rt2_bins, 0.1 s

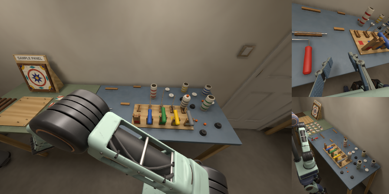R 245 492 95, 69 -26 -67, 11 -88 46, 60. Base. Camera -1 151 675, 68 14 -72, 21 -98 0

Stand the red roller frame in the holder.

0 126 141 128 142 130 128 139 128 128 128
